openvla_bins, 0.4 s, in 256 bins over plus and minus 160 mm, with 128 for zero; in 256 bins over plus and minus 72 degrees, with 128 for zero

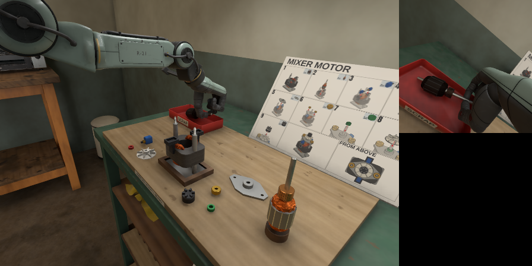R 35 -56 791, 4 88 47, 78 -32 53, 0, tips 23 44 128, 25 64 130, 8 54 76, -14 51 67. Camera 350, 2 -90 -43

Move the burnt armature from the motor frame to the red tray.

130 138 129 128 128 128 0 128 128 128 128 128 128 128 128 128 128 128 128
